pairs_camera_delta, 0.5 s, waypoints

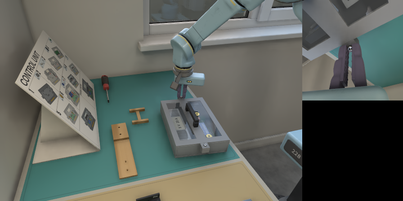R 112 -24 790, 0 83 56, -98 -10 14, 7. Base. Camera 495, 1 -82 -57

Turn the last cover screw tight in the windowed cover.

position x=+3 y=+1 z=+3 rotation rx=-0.5 ry=+55.5 rz=+37.9 grip=-6 | base forward=+0 left=+0 turn_left=+0.0
